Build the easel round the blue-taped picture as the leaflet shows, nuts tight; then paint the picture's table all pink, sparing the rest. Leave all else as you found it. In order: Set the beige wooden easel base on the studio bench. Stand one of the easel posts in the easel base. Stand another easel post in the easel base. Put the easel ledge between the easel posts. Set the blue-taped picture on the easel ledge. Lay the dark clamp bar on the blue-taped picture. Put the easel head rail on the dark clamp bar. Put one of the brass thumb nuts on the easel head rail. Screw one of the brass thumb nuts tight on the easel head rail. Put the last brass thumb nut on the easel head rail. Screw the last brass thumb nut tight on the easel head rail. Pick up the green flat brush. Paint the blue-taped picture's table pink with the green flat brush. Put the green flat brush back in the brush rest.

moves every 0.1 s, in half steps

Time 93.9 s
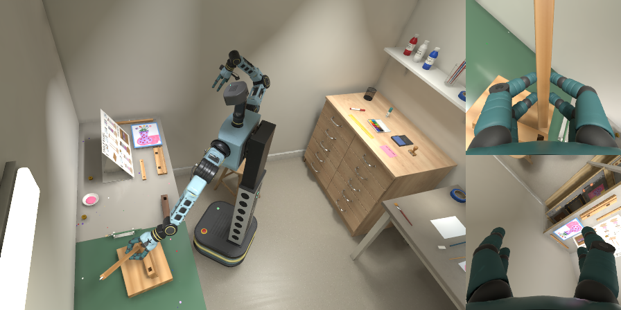C544 R511776693468594514458500409112t519434631i519566631m481566631r481434631e581775707 L422841421424553463437453562013t519515630i519485630m481485630r481515630e499755479

L529514480459520503500
L530514482458518501500
L529516484456518502500
L530516488456516502500
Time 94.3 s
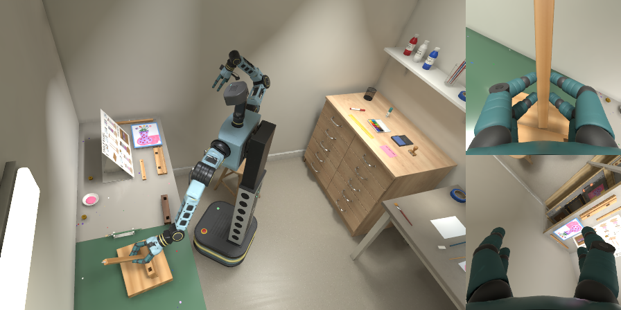C544 R511776693468594514458500409112t519434631i519566631m481566631r481434631e581775707 L427844418418542460446471579013t519515630i519485630m481485630r481515630e496758478

L532516489456516502500
L535516493456514502500
L536514495458514501500
L537514498466510500500
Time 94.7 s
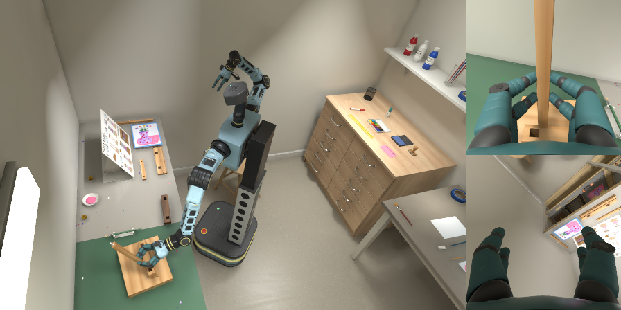C544 R511776692468594514458500409112t519434631i519566631m481566631r481434631e581775707 L433846416414530458454493589013t519515630i519485630m481485630r481515630e494763476

L537512503477506501500
L525506505487502500500
L511502503
hold
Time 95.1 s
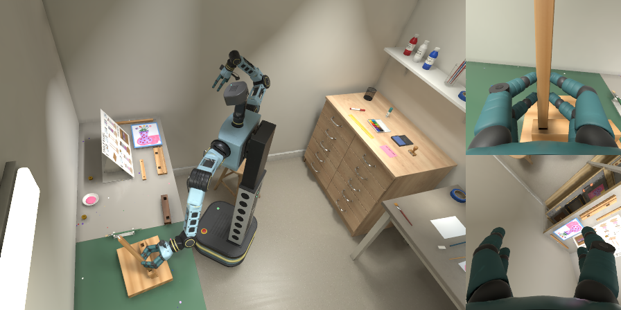C544 R511776693468594514458500409112t519434631i519566631m481566631r481434631e581775707 L436848416414527457456501590013t519515630i519485630m481485630r481515630e493765475

hold
hold
L502500499501500502500
L504504499501500504500
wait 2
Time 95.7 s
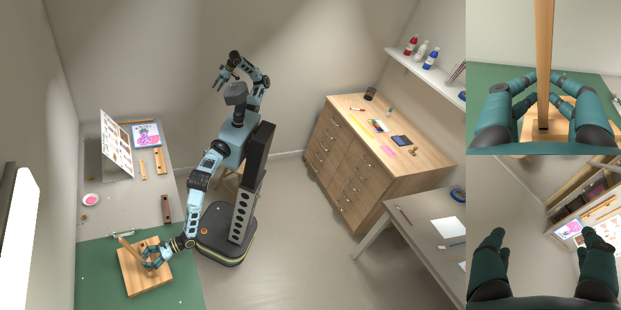C544 R511776693468594514458500409112t519434631i519566631m481566631r481434631e581775707 L437848416413526457456499590013t519515630i519485630m481485630r481515630e493767474

L503500501
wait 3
Lt500476486i500537475m500537475
L503502501
L503506501
